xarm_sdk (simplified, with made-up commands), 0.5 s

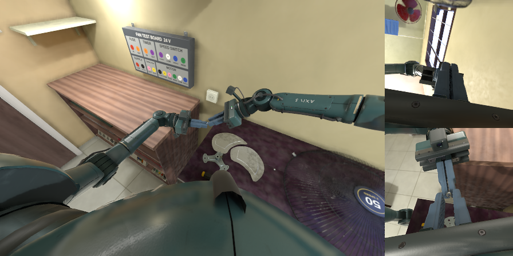R 502 13 996, -1 77 -64, 100 0 0, 15. L 502 40 970, 0 -100 0, 100 0 -1, 2. Base. Head 11 49. Camera 106 16 1395, 65 13 -75, 20 -98 0
right.set_servo_cartesian([502.1, 13.0, 995.8, -179.6, -50.1, 89.9])
right.set_gripper_position(116)
left.set_servo_cartesian([501.9, 40.1, 970.4, -64.5, 89.4, -154.2])
left.set_gripper_position(16)
base.move(0.0, 0.0, 0.0)
head.move(11.5, 48.7)

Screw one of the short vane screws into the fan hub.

right.set_servo_cartesian([502.7, 16.3, 992.4, -179.6, -50.1, 89.8])
left.set_gripper_position(0)
head.move(11.5, 48.5)
